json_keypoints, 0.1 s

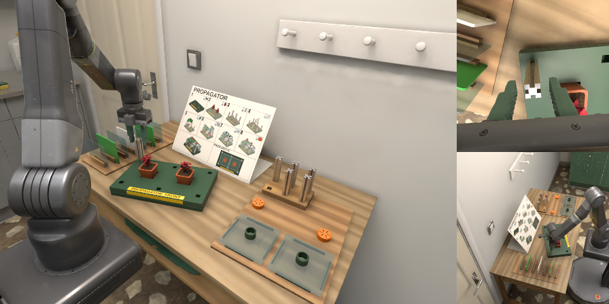R 431 216 133, 0 0 -100, 40 -91 0, 42. Base. Camera -89 -568 600, 71 50 -50, 60 -80 4
{"arm": {"points": [430.2, 216.1, 252.9, 418.2, 244.5, 132.9, 443.1, 188.1, 132.9]}, "base": [0.0, 0.0, 0.000]}

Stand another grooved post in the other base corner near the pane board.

{"arm": {"points": [434.2, 205.2, 279.5, 422.1, 233.4, 159.5, 446.8, 177.0, 159.5]}, "base": [-0.2, 0.0, 0.000]}
